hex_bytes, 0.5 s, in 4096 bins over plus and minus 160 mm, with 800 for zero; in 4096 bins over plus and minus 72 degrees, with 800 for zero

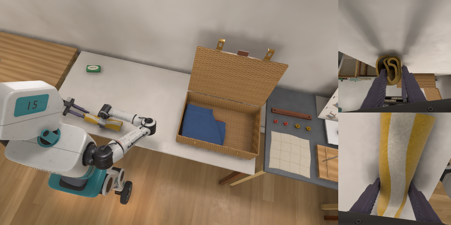R -441 1394 596, -33 94 8, -24 0 -97, 61. L -561 1368 641, 86 44 -27, 24 13 96, 34. Base. Camera 1412, 3 90 44, 100 -3 0

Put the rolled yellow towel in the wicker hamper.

8008008008008008009198BD7F353E800800800BB9800800800
